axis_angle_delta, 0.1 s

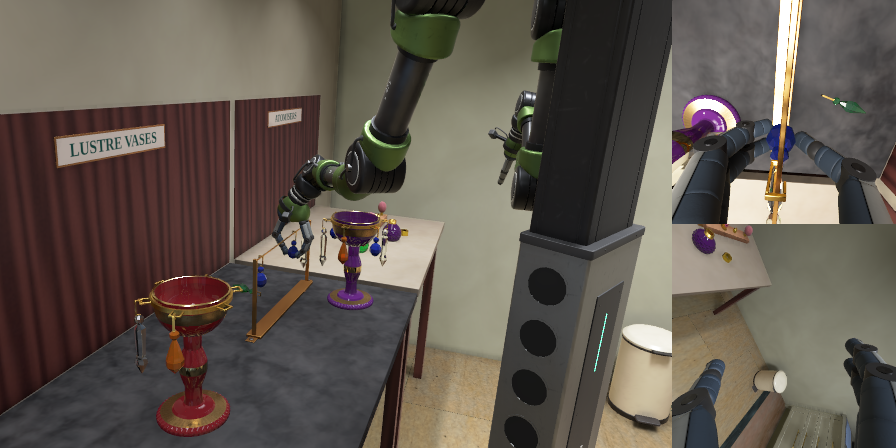R 346 -598 1173, 46 -74 -50, 0 -56 83, 126, tips 0 -75 146, 12 74 147, -12 74 147. L 619 37 922, 0 0 -100, 87 49 0, 23, tips 0 19 145, 12 -20 146, -12 -20 147. Base. Camera -439 933 1395, 68 -68 -27, -69 -72 6

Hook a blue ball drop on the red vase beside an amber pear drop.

right position: 0.0 0.0 0.0; rotation: -1.00 0.07 -0.01 0.1; index: 0.0 0.0 0.0; middle: 0.0 0.0 0.0
left position: -1.7 3.0 0.0; rotation: 0.53 0.83 -0.19 0.1; gripper: 0.8; thumb: 0.0 -0.7 -0.2; index: 0.0 0.6 -0.2; middle: 0.0 0.6 -0.2
base: 0.0 0.0 0.0
